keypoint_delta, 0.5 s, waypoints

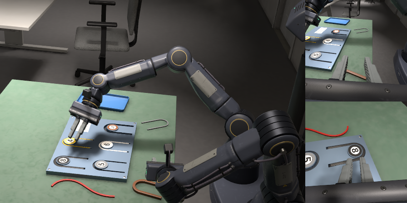R -211 906 1368, -34 62 -71, -94 -19 29, 14. L 95 837 1150, -9 32 94, 100 6 7, 33. Camera 989, 4 48 88, 100 -8 0

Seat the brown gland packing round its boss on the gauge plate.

R595475570456499516456500540 L420534537543547462564552485
